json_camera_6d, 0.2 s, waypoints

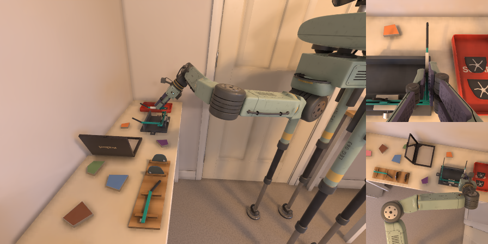R -131 -88 901, -67 64 38, 4 -48 88, 5. Base. Camera 440, 3 -87 -48
{"arm": {"position": [-0.131, -0.088, 0.901], "rotation": [-0.740, -0.603, -0.298, 0.040, -0.482, 0.875], "gripper": 0.005}, "base": [0.000, 0.000, 0.000]}

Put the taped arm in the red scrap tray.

{"arm": {"position": [-0.132, -0.095, 0.897], "rotation": [-0.741, -0.603, -0.295, 0.043, -0.482, 0.875], "gripper": 0.000}, "base": [0.000, 0.000, 0.000]}
